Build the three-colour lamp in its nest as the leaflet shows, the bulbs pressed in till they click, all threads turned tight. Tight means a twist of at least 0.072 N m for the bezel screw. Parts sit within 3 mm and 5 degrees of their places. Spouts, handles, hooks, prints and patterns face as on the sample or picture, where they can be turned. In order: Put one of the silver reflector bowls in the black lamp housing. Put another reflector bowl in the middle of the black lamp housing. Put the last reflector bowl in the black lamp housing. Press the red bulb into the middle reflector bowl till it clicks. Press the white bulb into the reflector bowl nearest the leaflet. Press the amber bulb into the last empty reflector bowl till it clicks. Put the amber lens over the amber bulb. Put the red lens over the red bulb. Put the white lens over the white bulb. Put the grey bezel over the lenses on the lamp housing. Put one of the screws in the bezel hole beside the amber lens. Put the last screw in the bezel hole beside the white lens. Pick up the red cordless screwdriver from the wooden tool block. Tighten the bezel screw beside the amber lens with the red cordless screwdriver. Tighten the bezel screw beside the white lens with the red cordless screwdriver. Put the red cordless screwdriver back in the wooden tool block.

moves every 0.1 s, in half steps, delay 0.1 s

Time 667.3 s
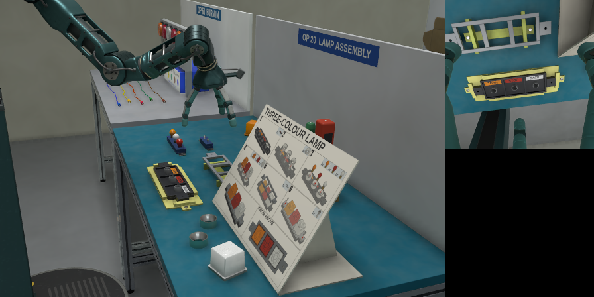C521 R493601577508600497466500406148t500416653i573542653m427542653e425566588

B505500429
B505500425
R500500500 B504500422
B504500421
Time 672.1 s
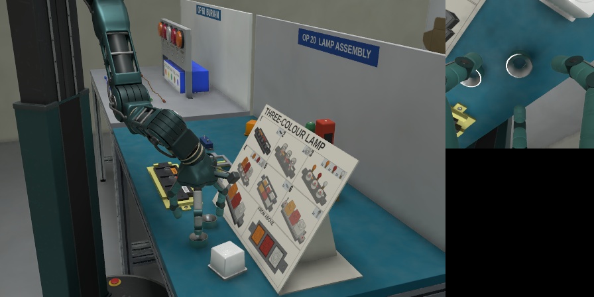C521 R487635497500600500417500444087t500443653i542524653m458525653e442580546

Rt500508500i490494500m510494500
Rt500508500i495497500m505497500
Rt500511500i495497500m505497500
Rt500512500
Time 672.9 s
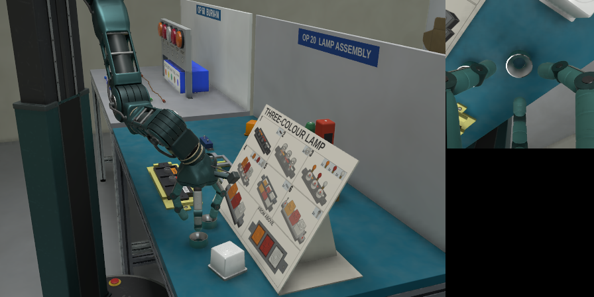C521 R487635497500600500417500444048t500462652i526515651m474515651e442580546

Rt500501501i506503502m494503502
R500504500
R502526501i505503501m495503501
R502546501
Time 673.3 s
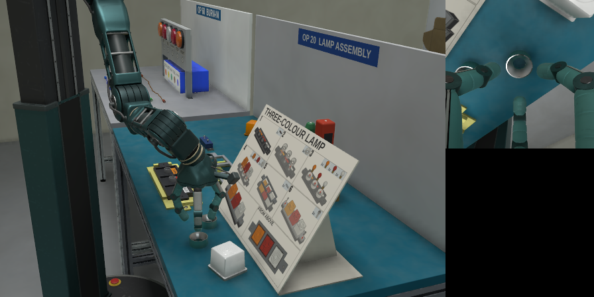C521 R487637497500600500417500444055t500463653i530518653m469518653e442580546

R500548500
R500538500
R500528500
R500520500
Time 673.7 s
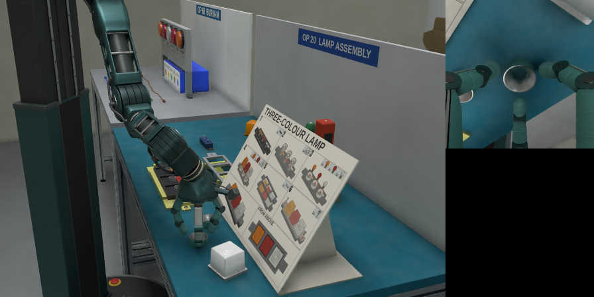C521 R487647497500600500417500444056t500463653i531518652m469518652e442579546

R500510500
hold
hold
Rt500506500i496498500m504498500
hold
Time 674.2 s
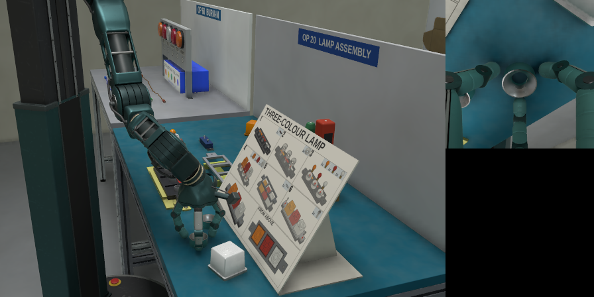C521 R487648497500600500417500444055t500464653i531518652m469518652e442579545

Ri496498500m504498500
Rt500504500i496498500m504498500
Rt500502500i499499500m501499500
Rt500509497i491495497m509495497
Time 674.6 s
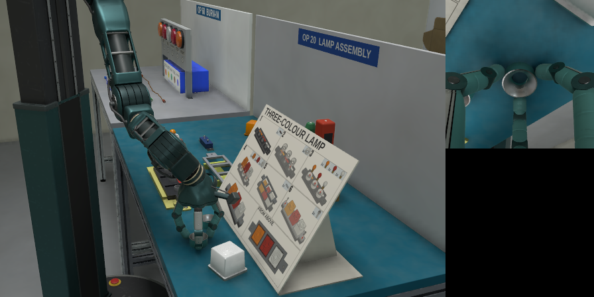C521 R487647497500600500417500444044t500471653i526515652m474515652e442579545

Rt500501500i499499500m501499500
Rt500504499i495497499m505497499
Rt500508497i489494496m510494496
Rt500513495i484491493m515491493
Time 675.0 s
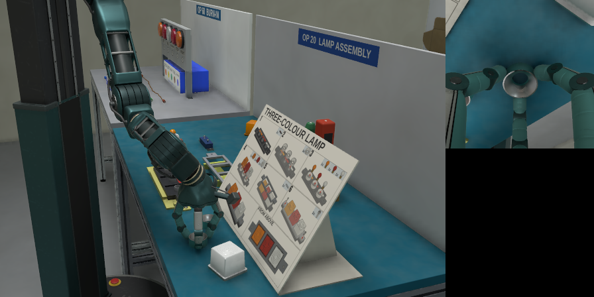C521 R487648497500600500417500444038t500473652i524514652m476514652e442579545

R500492500t500510496i488493495m512493495
R500476500t500508497i490494496m510494496
R497464512t500507498i491495497m509495497
R491460535502496501500m508495497
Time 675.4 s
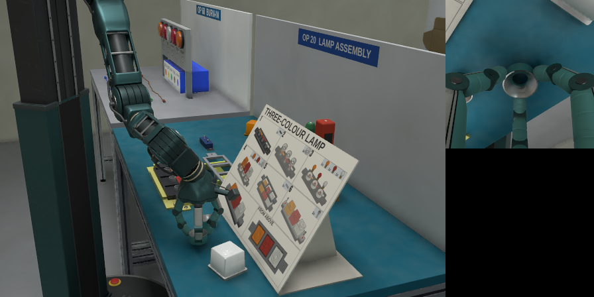C521 R487643498500600500417500444038t500474652i524514652m476514651e442580547

R482462565502492501500t500506498i492495497
R473466593500490500500i492495497m507496497
R467474613500490500500t500505498i493496497m506496498
R466482622502490501500m506497498
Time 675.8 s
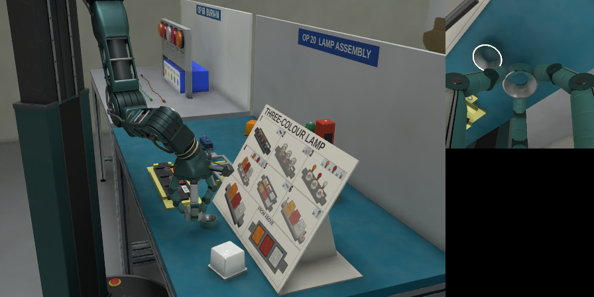C521 R481636516500600500421500438038t500473652i524514652m476514652e435589562

R466486622502490501500i494496498
R466490622502490501500
R466494622502490501500
R466498622502488501500i493496497
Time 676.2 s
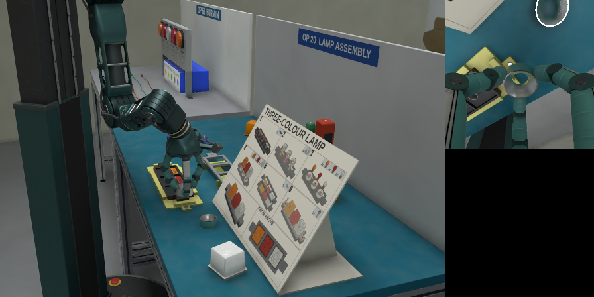C521 R474633543500600500426499433038t500473652i524514652m476514652e424595583

R468504611501490498500
R474510589501492498500
R482516558
R493524524502498501500t500506498i492495497m507496497
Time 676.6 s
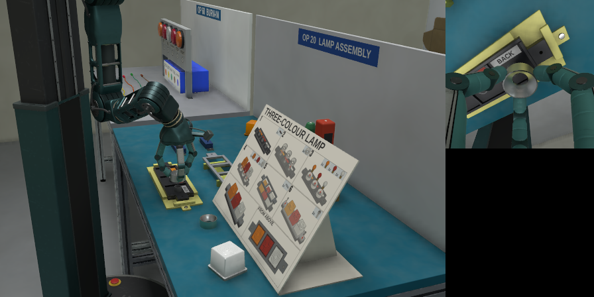C521 R468635563500600499430500428038t500473652i524514652m476514652e413594597

R499522504m508495497
hold
hold
hold
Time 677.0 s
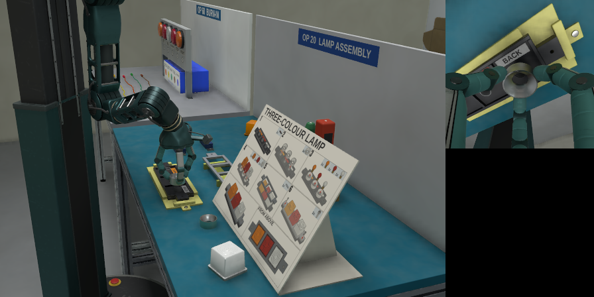C521 R468638563500600500431500428038t500473652i524514652m476514652e412594598

R500508500
R501516498499500502500
R503516499
R503514499
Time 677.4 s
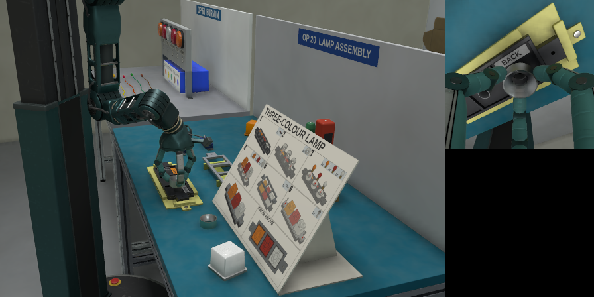C521 R469640563499600499431499428038t500473652i524514652m476514652e412594598

R500514500
R500514500
R500512500
R500510500
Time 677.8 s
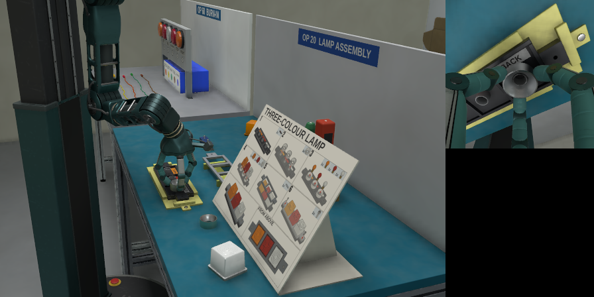C521 R469643563499600500431499428038t500473652i524514652m476514652e412594598

R500506500
hold
hold
Rt500505499i494496498m505497498
Rt500502499i498499499m502499499
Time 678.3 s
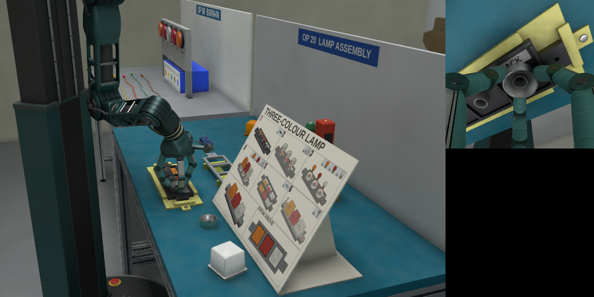C521 R469644563499600499431499428038t500473652i524514652m476514652e411594598

Rt500499500i501500500m499500500
Ri501501500m499501500
Rt500498500i502501500m498501500
Rt500497500i502501500m498501500
Rt500493500i505503500m495503500
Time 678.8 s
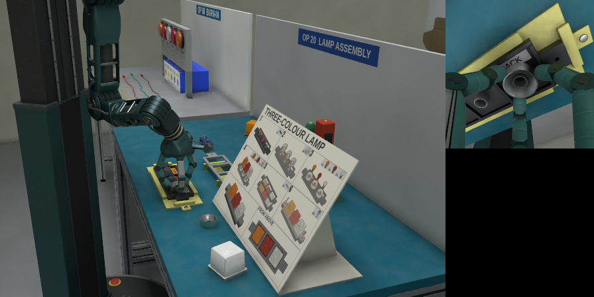C521 R469644563499600499431499428043t500471652i526515652m474515652e411594598

hold
Rt500495500
Rt500496501m498501501
R500498500t500497501i501501501
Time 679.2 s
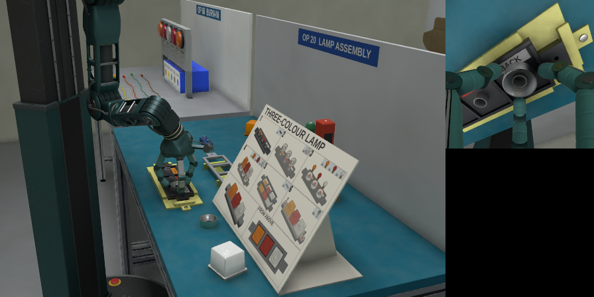C521 R469644563499600499431499428053t500465652i530518652m470518652e411594598

R500490500t500497501
R500478500t500499500
R500462500
R503452502t500501500
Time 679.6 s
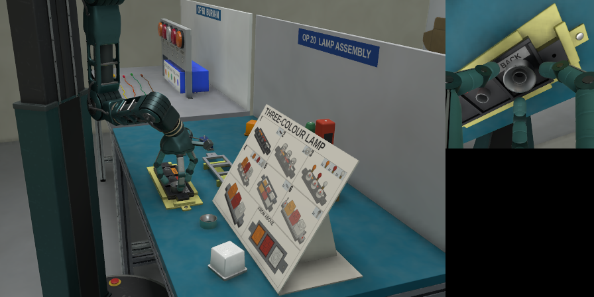C521 R469638563499600499431499428056t500463653i531518653m469518653e412594598

R522446515
R543444529502504501500
R569448544502506501500
R589456558500506500500
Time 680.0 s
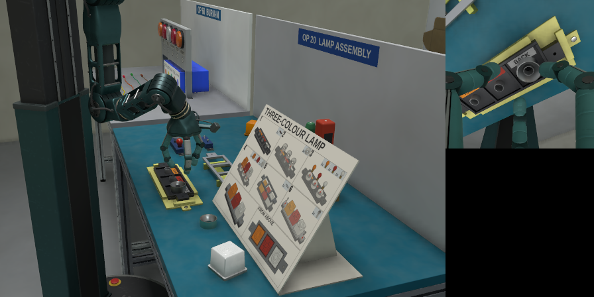C521 R477627569499600500429499430056t500464653i531518653m469518653e416595592

R601466565501506498500
R604472568501508498500
R604476568501508498500
R604480568501506498500
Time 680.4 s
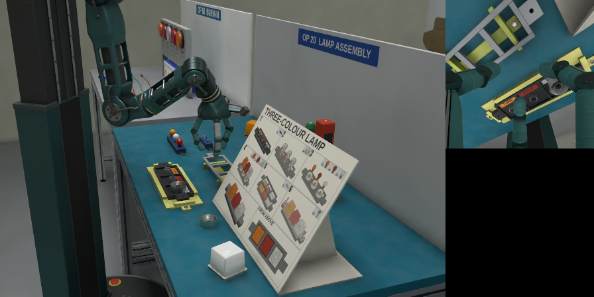C521 R500621584499600499425499433056t500464653i531518653m469518653e431594587

R604484568501506498500
R604486568501506498500
R604488568501508498500
R605490566501508498500
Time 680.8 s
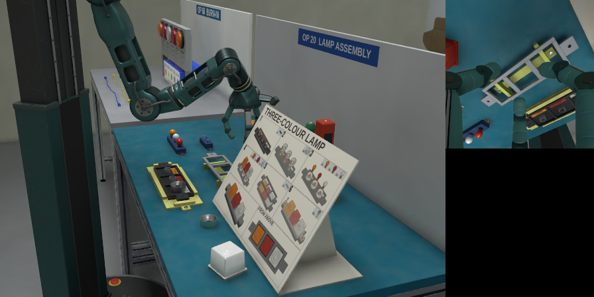C521 R522617599499600500422499437056t500464653i531518653m469518653e450589589

R605492566501506498500
R605494566499506497500
R605496566499506497500
R602498564501506498500
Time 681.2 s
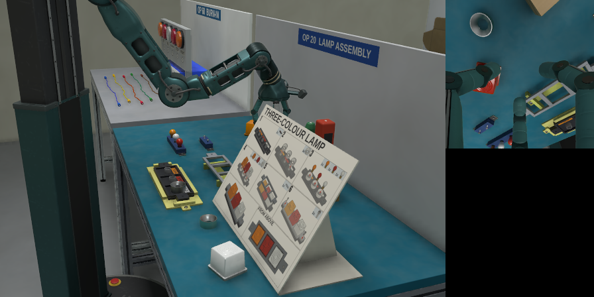C521 R545616614499600500419499441056t500464653i531518653m469518653e469579596

R585504550501506498500
R563510535
R534520518499502497500
R511524502
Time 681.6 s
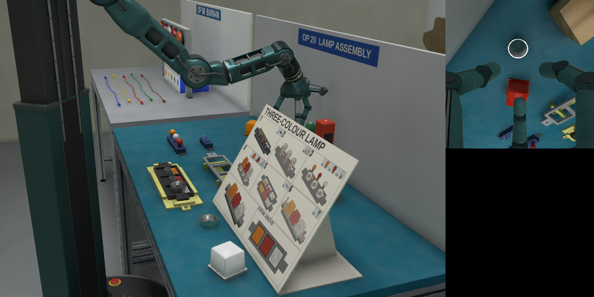C521 R559617623499600500418499443056t500464653i531518653m469518653e480569601

R499518494
hold
hold
hold
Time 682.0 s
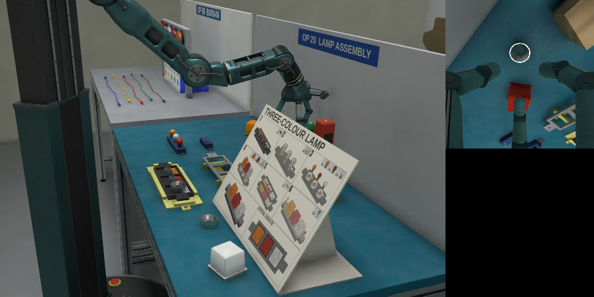C521 R559620622500600500418500443056t500464653i531518653m469518653e480569601

R500502500
R500510500e498512499
R500526500e498528499
R500540500e498542499
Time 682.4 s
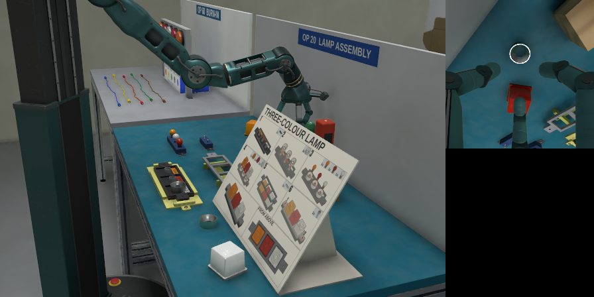C521 R559623622500600500418500443056t500464653i531518653m469518653e480572601

R500548500e498546499
R500550500e498546499
R500544500e498544499
R500530500e500538500
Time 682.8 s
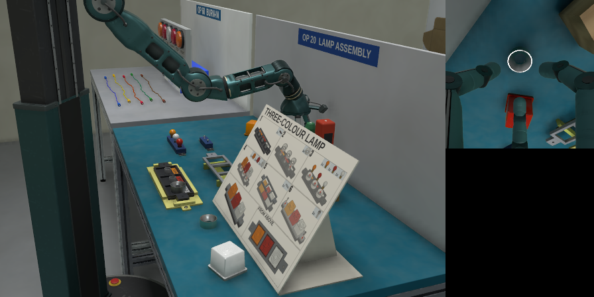C521 R559634623500600500418500443056t500464653i531518653m469518653e480582601

R500512500
hold
hold
hold
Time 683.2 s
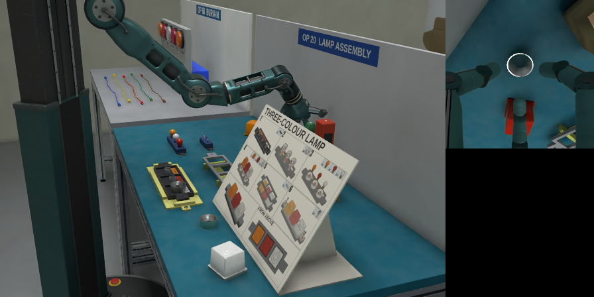C521 R559634623500600500417500443056t500464653i531518653m469518653e480584601

hold
R501528498
R501554496501502498500
R499554497
R500540500
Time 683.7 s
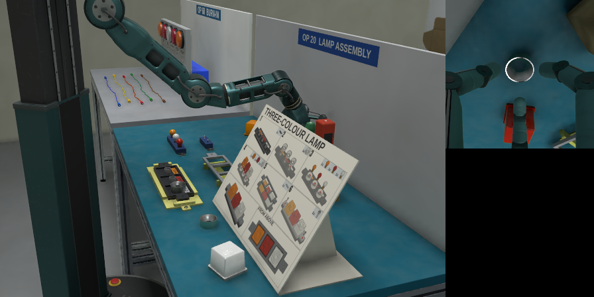C521 R559642622500600500417500444056t500464653i531518653m469518653e479585600

R502528501
R500520500500500500500
R500510500
hold
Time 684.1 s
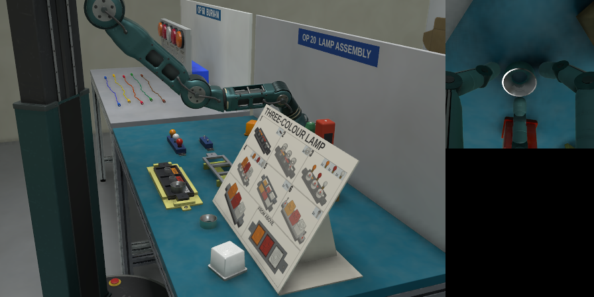C521 R559648622500600500417500444056t500464653i531518653m469518653e479585600

hold
Rt500503500i497498500m503498500
Rt500506500i495497500m505497500
hold
Rt500506500i495497500m505497500
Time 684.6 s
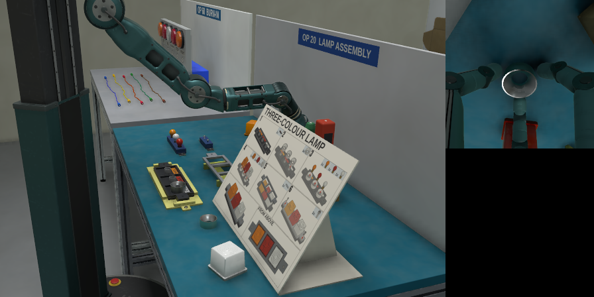C521 R559648622500600500417500444047t500469653i528516653m473516653e479585600

Rt500508497i490494496m510494496
Rt500502500i498499500m502499500
R500498500
R500484500
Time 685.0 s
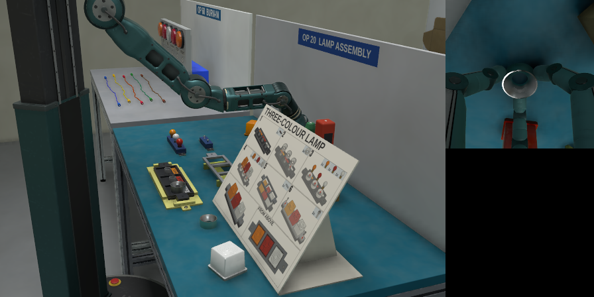C521 R559648622500600500417500444041t500471653i525515653m475514653e479585600

R498468499t500504499i494497498m506497498
R496450495500504500500t500507497i490495496m509495496
R490436486500508500500t500505498i493496497m507496497
R477426470500510500500t500503499i496498499m504498499
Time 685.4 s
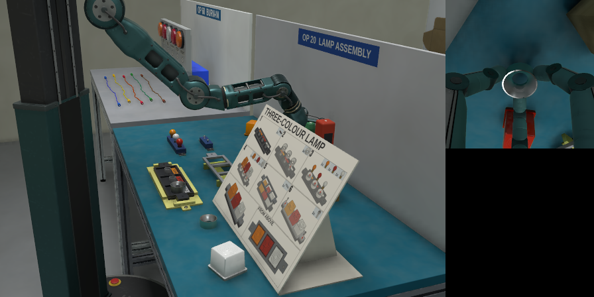C521 R557635620501600501415501447038t500472652i524514652m476514652e478586600

R463428455500510500500t500502499i497498499m503498499
R453440441499510502500
R447456433499512502500
R449472439501510503500i496498498
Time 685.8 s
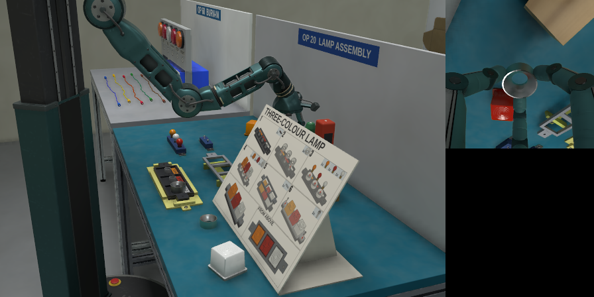C521 R548624609501600500411501454039t500472652i524514652m476514652e472592595

R460484452501506503500t500504499i494497498m506497498
R477494473499504502500t500505498i493496497m507496497
R494498491t500506498i492496497m508495497
hold
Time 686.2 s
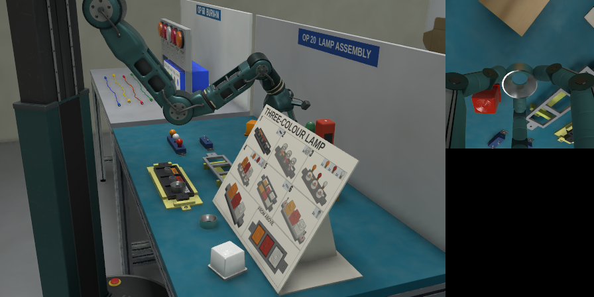C521 R543622602501600500410501457038t500472652i524514652m476514652e468595592

Ri492495497
Rt500506498i491495497m509495497
B493500500
B480500500
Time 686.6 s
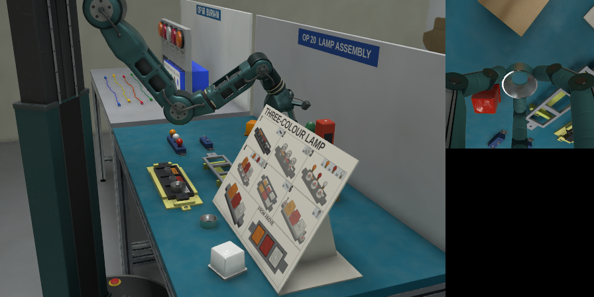C521 R543622602500600500410500457038t500472652i524514652m477514652e468595592

R494498501i492495497m508495497 B465500500
B453500500
Rt500505498i493496497m507496497 B446500500
B441500499
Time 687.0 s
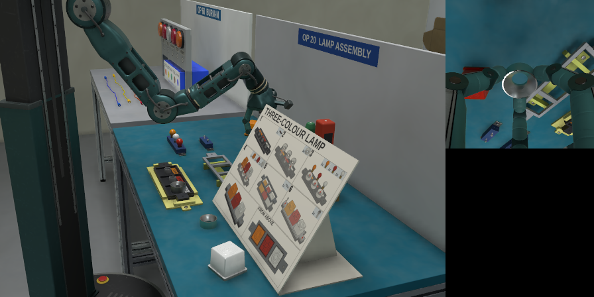C521 R524622608500600500410500457038t500472652i524514652m477514652e449595597

B440500499
Ri492495497m508495497 B442500499
Rt500507498i490494496m510494496 B450500500
Rt500508498i489494496m511494496 B459500500
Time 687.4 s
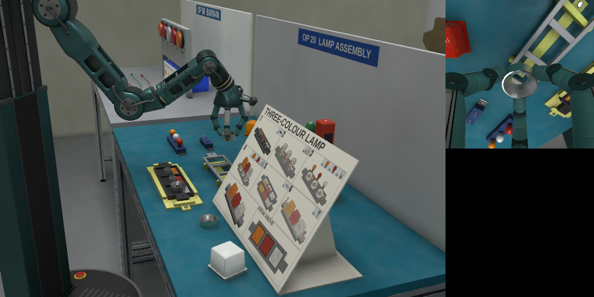C521 R499622614501600500410501457038t500472652i524514652m477514652e425595604

B471500500
B485500500
Rt500507498i491495497m509495497
Rt500505498i493496497m508496497
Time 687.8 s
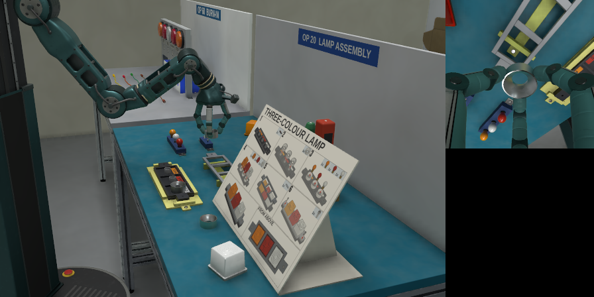C521 R491621616501600500410501457038t500473652i524514652m477514652e417595606

Rt500504499i494496498m506496498
Rt500503499i495497498m505497498
Rt500503499i496497499m504497498
Rt500503499i496498499
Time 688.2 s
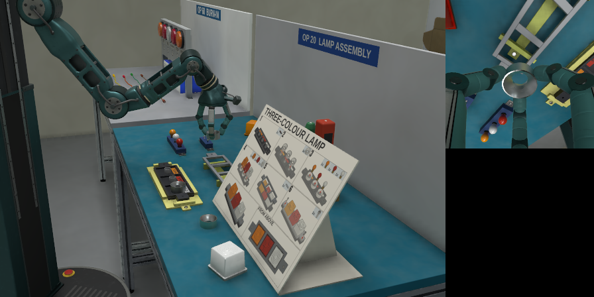C521 R492622616500600500410500457039t500472652i524514652m476514652e418595606

Rm504498499
R503502499
hold
hold
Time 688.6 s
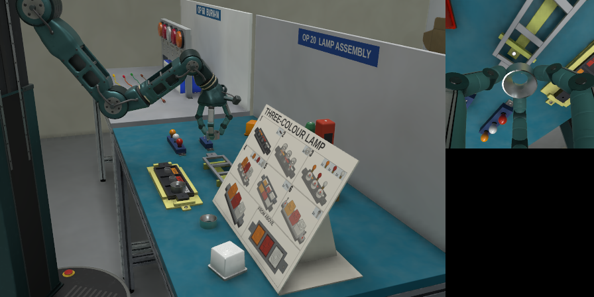C521 R492622616500600500410500457039t500472652i524514652m476514652e418595606

R486496486500504500500
R466492460500508500500t500502499
R449494437500512500500i497498499
R437502422500514500500
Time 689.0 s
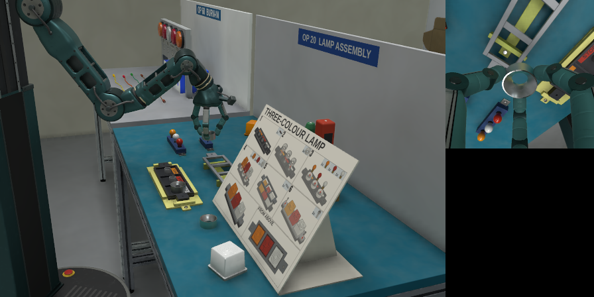C521 R486621609501600500408501462039t500472652i524514652m476514652e413598603

R432512415500516500500t500503499i496497498m504497498
R432520415500516500500t500504499i494496498m506496498
R432528418499516502500t500505498m507496497
R435538420499516502500i493496497
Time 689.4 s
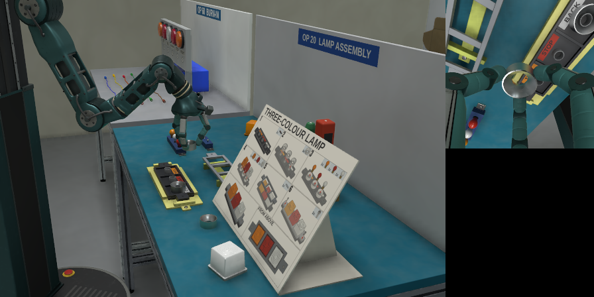C521 R471625590501600500404501473039t500472652i524514652m476514652e400604597

R447546435499516502500
R464552457500512500500
R482548476500508500500t500507498i491495497m509495496
R494538491t500508498i490494496m510494496
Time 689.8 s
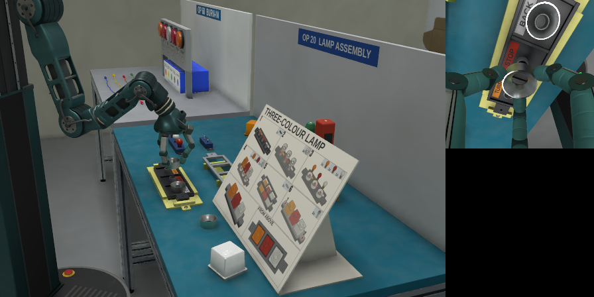C521 R462635580501600501402501482038t500472652i524514652m477514652e389607596

R500522500i489493496m511493496
Ri490494496
Rt500507498i491494497m509494497
Rt500506498i493495497m508495497
